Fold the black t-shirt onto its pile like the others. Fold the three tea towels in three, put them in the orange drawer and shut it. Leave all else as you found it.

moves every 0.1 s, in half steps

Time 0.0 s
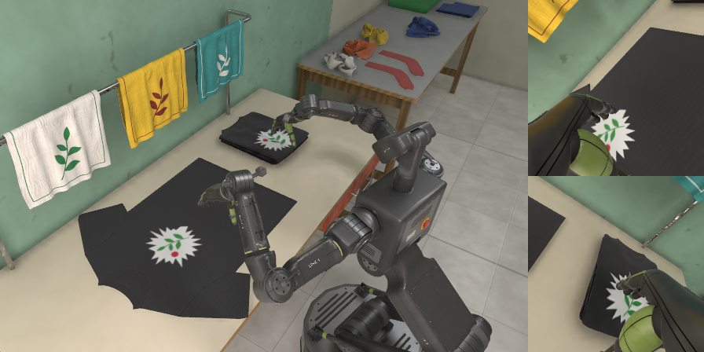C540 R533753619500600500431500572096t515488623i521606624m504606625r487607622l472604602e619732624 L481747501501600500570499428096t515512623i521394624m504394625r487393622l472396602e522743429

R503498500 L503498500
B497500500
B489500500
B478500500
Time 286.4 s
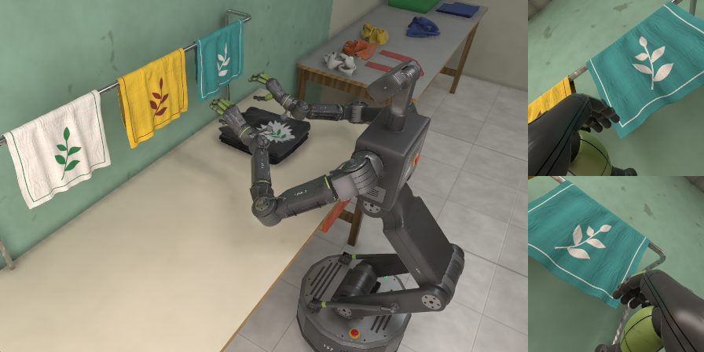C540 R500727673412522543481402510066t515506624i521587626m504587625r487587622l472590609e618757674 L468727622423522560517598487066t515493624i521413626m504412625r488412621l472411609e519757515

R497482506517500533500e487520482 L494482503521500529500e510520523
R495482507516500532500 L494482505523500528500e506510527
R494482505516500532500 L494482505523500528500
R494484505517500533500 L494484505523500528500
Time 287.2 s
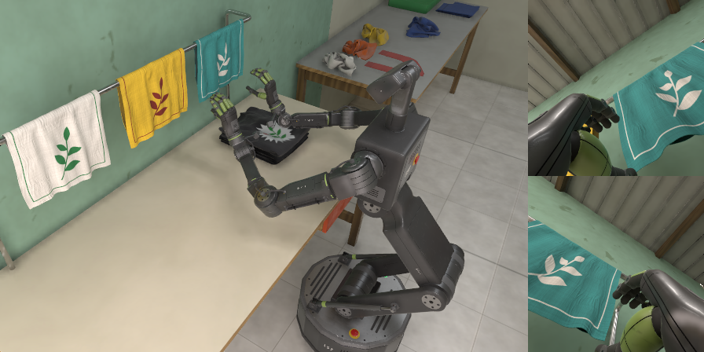C540 R497719676414470542527405487066t515506624i521587626m504587625r487587622l472590609e607758667 L465720624425470559476595518066t515493624i521413626m504412625r488412621l472411609e520758529

R500492500505500509500 L501492501507500507500
L501494499
hold
hold
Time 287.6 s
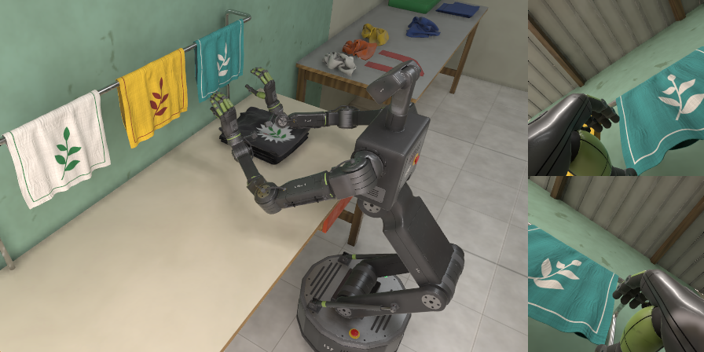C540 R497718676416466541531406485066t515506624i521587626m504587625r487587622l472590609e605757666 L464719624426466558473594521066t515493624i521413626m504412625r488412621l472411609e520757531

R496498501 L497498503
R490498504 L491498505
R484496506 L485498511
R478494509 L480496513
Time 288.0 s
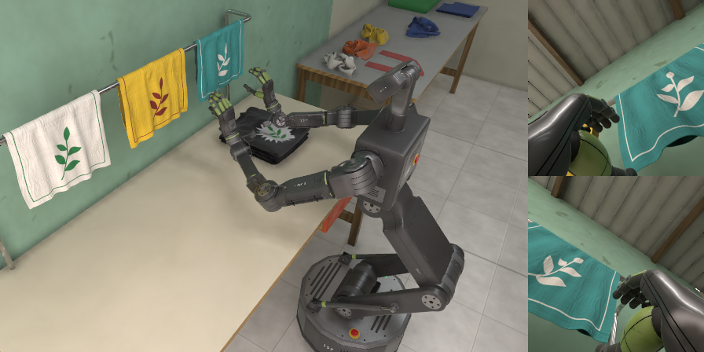C540 R494718677416466541531406485066t515506624i521587626m504587625r487587622l472590609e603756665 L462719626426466558473594521066t515493624i521413626m504412625r488412621l472411609e520756533

R477492510 L481494515
R477492510 L481496515
R478490512 L480496513
R480488510 L480494513
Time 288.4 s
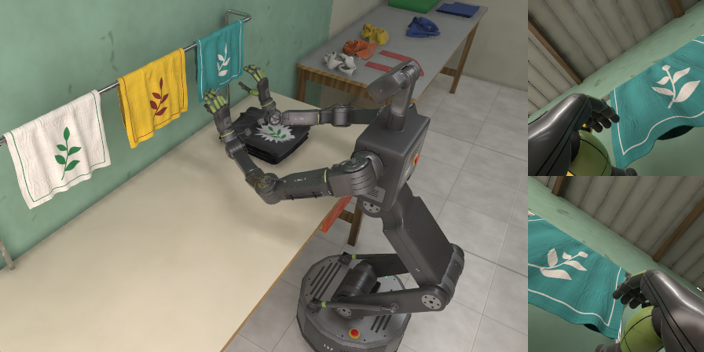C540 R489717680416466541531406485066t515506624i521587626m504587625r487587622l472590609e597753663 L457719630426466558473594521066t515493624i521413626m504412625r488412621l472411609e520753540

R480486510 L481490512
R483484511 L483486511
R488478508 L488480508
R494476505 L493476504
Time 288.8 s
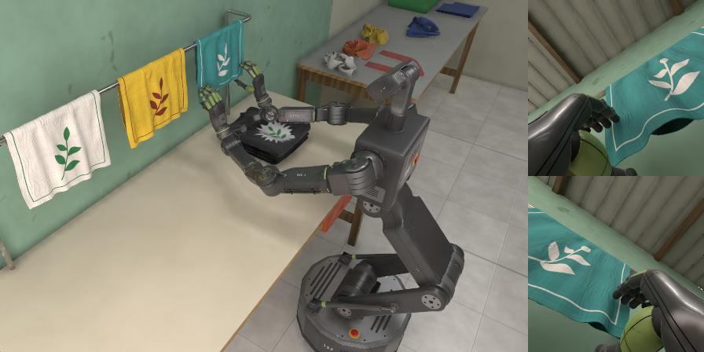C540 R484714682416466541531406485066t515506624i521587626m504587625r487587622l472590609e593749660 L453716632426466558473594521066t515493624i521413626m504412625r488412621l472411609e520749545

R499476501 L499476501
R501482499 L501482499
R501490499 L503490497
hold
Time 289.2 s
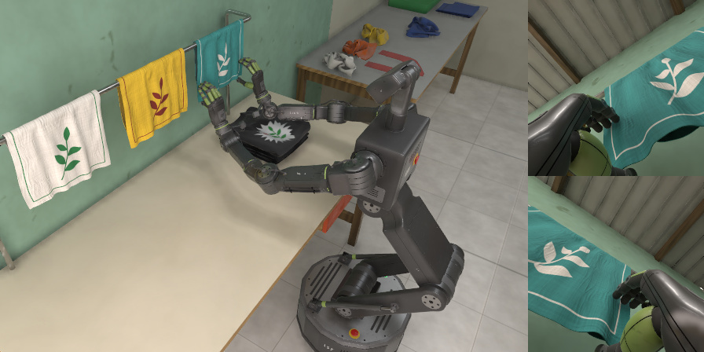C540 R484710683416466541531406485066t515506624i521587626m504587625r487587622l472590609e592747661 L452713633426466558473594521066t515493624i521413626m504412625r488412621l472411609e520748545

hold
hold
hold
hold
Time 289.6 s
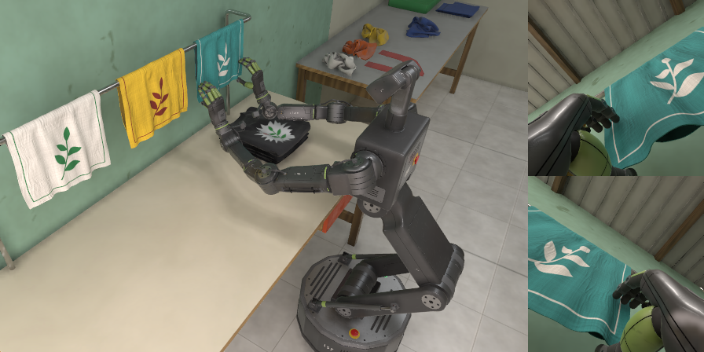C540 R484710683416466541531406485066t515506624i521587626m504587625r487587622l472590609e592747660 L452713633426466558473594521066t515493624i521413626m504412625r488412621l472411609e520748545

R504496499 L506496497
hold
L503496497
hold
hold
hold
R503496497
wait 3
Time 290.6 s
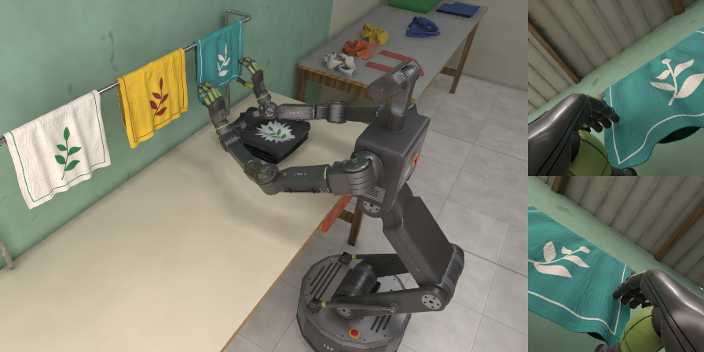C540 R484710683416466541531406485066t515506624i521587626m504587625r487587622l472590609e592747661 L453713633426466558473594521066t515493624i521413626m504412625r488412621l472411609e520748545

hold
R503500497t500506500i500497500m500495500r500495500l500495500 Lt500494500i500504500m500505500r500505500l500503500
L503500497l500503500
R503500497i500497500m500495500r500495500l500495500 Lt500494500m500505500r500505500l500502500
R504500499t500504500i500496500m500495500r500495500l500495500 L503502497t500495500i500504500m500505500r500505500l500499499
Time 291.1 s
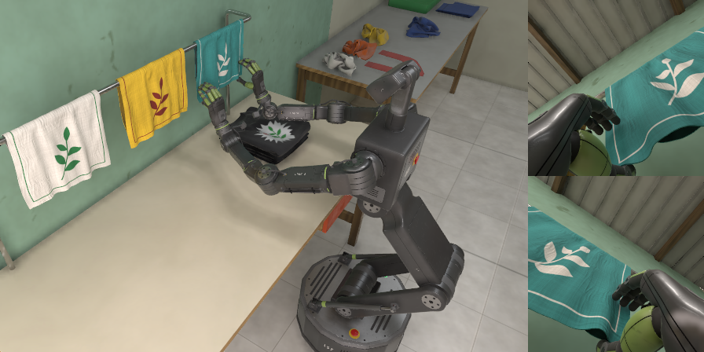C540 R484711682416466541531406485057t515512624i521584626m504582625r488582622l472584609e592748661 L453713632426466558473594521056t515488624i521416626m504418625r488418621l473417611e520748545

R504500499t500504500i500496500m500495500r500495500l500494500 Lt500496500i500504500m500505500r500505500l499497498
R504500499t500504500i500496500m500495500r500495500l500495500 L504500499t500496500i500504500m500505500r500505500l499497498
R503500497t500504500i500496500m500495500r500495500l500495500 L504500499t500496500i500505500m500505500r500505500l499492498
R503502497t500504500i500495500m500495500r500495500l500495500 Lt500496500i500505500m500505500r500505500
